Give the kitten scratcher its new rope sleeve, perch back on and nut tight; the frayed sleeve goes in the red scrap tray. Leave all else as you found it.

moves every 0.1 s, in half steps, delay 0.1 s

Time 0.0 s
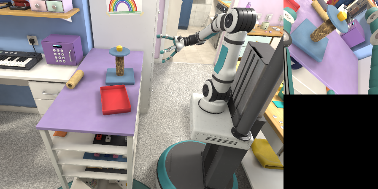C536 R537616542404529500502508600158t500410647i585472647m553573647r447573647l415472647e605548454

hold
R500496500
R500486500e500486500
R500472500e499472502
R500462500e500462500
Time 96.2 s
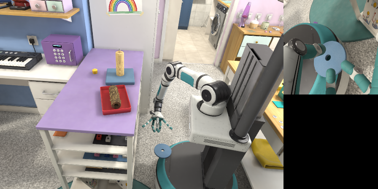C536 R542777510493551414504586551038t500473646i611464631m515522646r484522647l387463629e563650531

R501542498e498542499
R501542498e500542500
R500544500e500544500
R500542500e500542500
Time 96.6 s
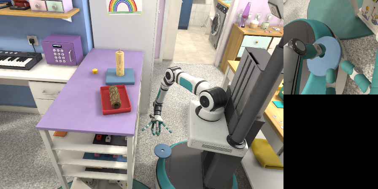C536 R542786510493551414504586551038t500473646i611464631m515522646r484522647l387463629e563659531

R501540498e500540500
R501542498e500544500
R500542500e500542500
R500542500e500542500
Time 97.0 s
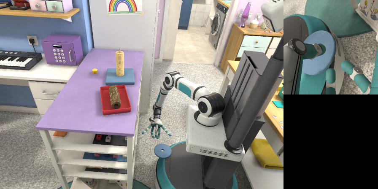C536 R542796510493551414504586551038t500473646i611464631m515522646r484522647l387463629e563669531

R501542498e500542500
R501540498e500540500
R500532500e500532500
R500522500e500522500
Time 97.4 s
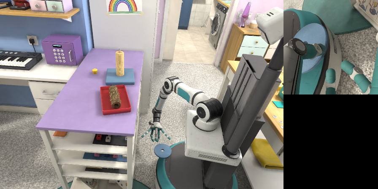C536 R542806510493551414504586551038t500473646i611464631m515522646r484522647l387463629e563679531

R500512500e500512500
hold
hold
hold
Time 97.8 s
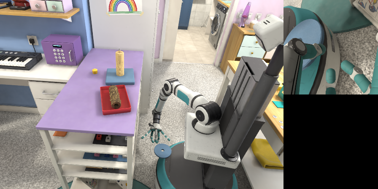C536 R542809510493551414504586551038t500473646i611464631m515522646r484522647l387463629e563682531

hold
hold
R507502481496496500500
R511504463488492501500
R512502457486492502500
